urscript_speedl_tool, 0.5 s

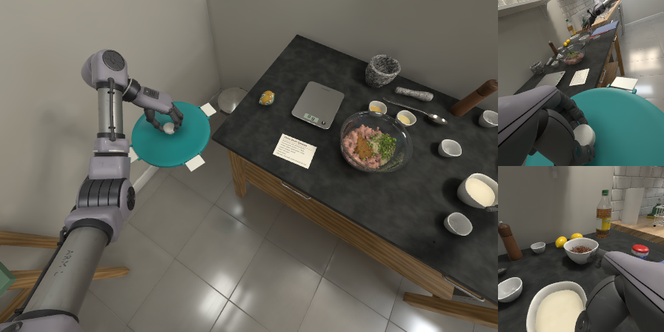R 793 643 168, -12 80 59, 98 0 21, 96, tips 15 -38 107, 29 132 104, 5 133 105, -19 133 102, -45 123 84. L -262 588 400, 2 98 -17, -99 0 -14, 29, tips 15 -24 124, 22 -67 125, 5 -69 125, -12 -43 56, -28 -40 50. Base. Head 7 66. Camera 758, 0 91 41, 100 0 0

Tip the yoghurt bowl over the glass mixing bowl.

speedl(in_tool([0.012, 0.003, 0.057, 0.00, 0.00, 0.00]), a=5) # right
rq_move(0) # right
set_thumb([0.000, 0.000, 0.000]) # right
set_index([0.000, 0.000, 0.000]) # right
set_middle([0.000, 0.000, 0.000]) # right
set_ring([0.000, 0.000, 0.000]) # right
set_little([0.000, 0.000, 0.000]) # right
speedl(in_tool([0.000, 0.000, 0.000, 0.00, 0.00, 0.00]), a=5) # left
rq_move(218) # left
set_thumb([0.000, 0.000, 0.000]) # left
set_index([0.000, 0.000, 0.000]) # left
set_middle([0.000, 0.000, 0.000]) # left
set_ring([0.000, 0.000, 0.000]) # left
set_little([0.000, 0.000, 0.000]) # left
set_base([0.000, 0.000, 0.000])
set_head([0.00, 0.00])
